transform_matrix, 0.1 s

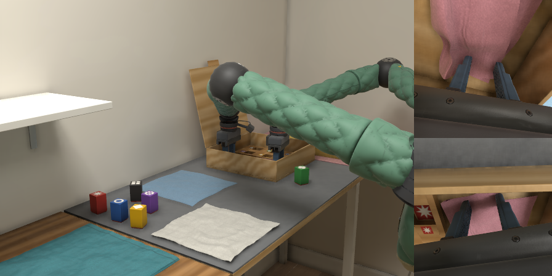R 685 -212 22, 0 0 -100, -20 98 0, 40. L 875 -167 22, 0 0 -100, -10 100 0, 36. Base. Camera -120 1277 564, 59 -77 -25, -80 -60 -1
right matrix: -0.979 -0.204 0.003 0.685 -0.204 0.979 0.002 -0.212 -0.003 0.001 -1.000 0.022; gripper: 0.040
left matrix: -0.995 -0.099 0.002 0.875 -0.099 0.995 0.000 -0.167 -0.002 0.000 -1.000 0.022; gripper: 0.036
base: 0.000 0.000 0.000

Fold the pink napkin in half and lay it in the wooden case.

right matrix: -0.979 -0.204 0.002 0.683 -0.204 0.979 0.002 -0.209 -0.002 0.001 -1.000 0.021; gripper: 0.030
left matrix: -0.995 -0.099 0.002 0.875 -0.099 0.995 0.001 -0.164 -0.002 0.001 -1.000 0.021; gripper: 0.030
